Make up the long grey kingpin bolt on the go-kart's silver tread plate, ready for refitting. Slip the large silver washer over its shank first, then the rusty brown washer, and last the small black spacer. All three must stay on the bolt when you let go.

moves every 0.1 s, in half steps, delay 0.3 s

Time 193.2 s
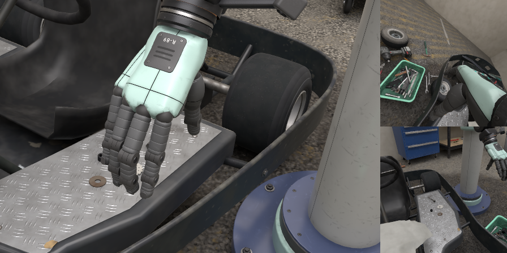C539 R499592348501600498453499412096t515488623i521606624m504606625r487607622l472604602e513446379

hold
Rm500498500
Ri498500500m500481499r500489501l500498501
Ri496500500m500456485r500458494l502476507
Ri495500500m502445462r502437467l506446496
Rm502460457r503451448l507440468
Ri498500500m502484470l505463455
Rm501496488l501490465
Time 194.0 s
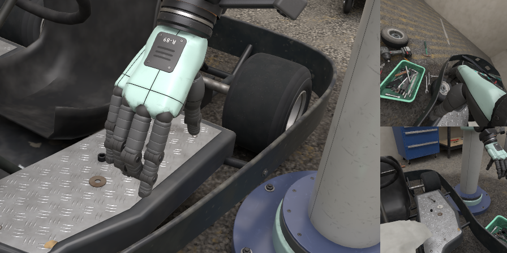C539 R499592348501600498453499412076t515488623i517605624m505552598r489549601l476561605e513446379

Rm500499494l500500486
Rt500501500i500499500m500500495r500500495l500501494
R500508511500504500500t500512501i500489501
R500518531500512500500t500515501i500487501
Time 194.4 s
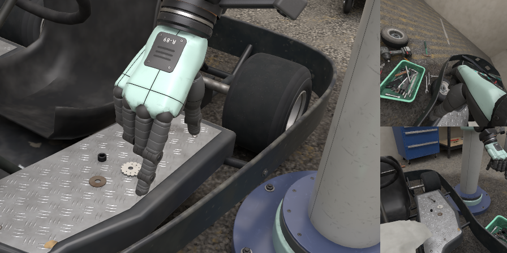C539 R499592348501600498453499412072t515488623i515605624m506543578r490540571l478538563e513446379

R498536561499522499500t500513499i500485495
R498550589499532499500t500511493i500486487
R495562609497540500500t500513484i500487483
R497570619497544500500t501510485i501490489
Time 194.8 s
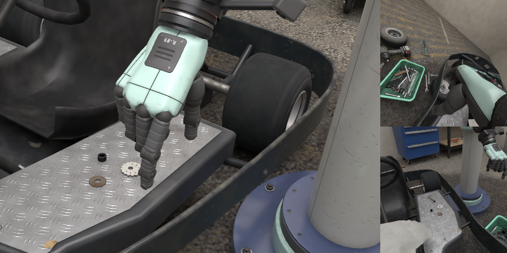C539 R499595353501600498447499415047t515504623i515587622m506544574r490540566l479539560e511448379

R497572624497546500500t501510489i501490495
R497574627499546499500t501511496i501491499
R497572627499546499500t501507499i501495500
R497572627499546499500t500502500i500496500
